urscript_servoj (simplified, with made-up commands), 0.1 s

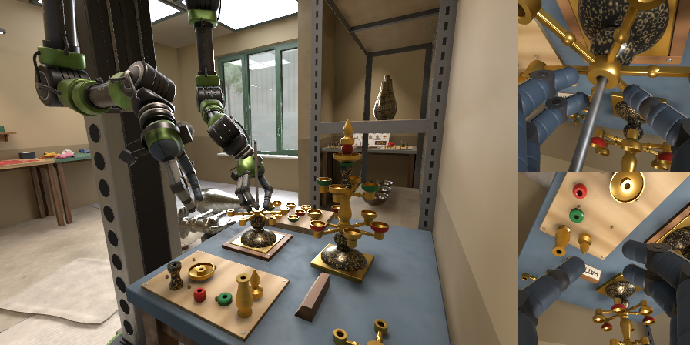R joints 0 -22 112 -25 -55 -116, 401 -238 196, 22 21 -95, -65 76 1, 32, tips 0 -25 146, 12 24 146, -12 24 147. L joints -42 -10 86 -39 -71 -41, 402 8 111, 41 -32 -86, 31 93 -19, 33, tips 0 25 145, 12 -29 147, -12 -20 146. Torso joints 829. Base. Camera 748 -556 333, -51 84 -19, 86 51 -3
right: servoj([-0.0073, -0.3861, 1.9590, -0.4276, -0.9544, -2.0279])
right: rq_move(191)
right: set_thumb([0.000, -0.025, 0.146])
right: set_index([0.012, 0.024, 0.146])
right: set_middle([-0.012, 0.024, 0.147])
left: servoj([-0.7337, -0.1769, 1.5027, -0.6866, -1.2343, -0.7219])
left: rq_move(189)
left: set_thumb([0.000, 0.025, 0.145])
left: set_index([0.012, -0.029, 0.147])
left: set_middle([-0.012, -0.020, 0.146])
set_torso([0.829])
set_base([0.000, 0.000, 0.0000])

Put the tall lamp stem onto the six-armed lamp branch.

right: servoj([0.0832, -0.2479, 1.7084, -0.2816, -0.7360, -2.2006])
right: rq_move(190)
left: servoj([-0.7491, -0.2624, 1.6481, -0.6737, -1.2966, -0.8216])
left: rq_move(175)
left: set_thumb([0.000, 0.029, 0.145])
left: set_index([0.012, -0.028, 0.147])
left: set_middle([-0.012, -0.029, 0.146])
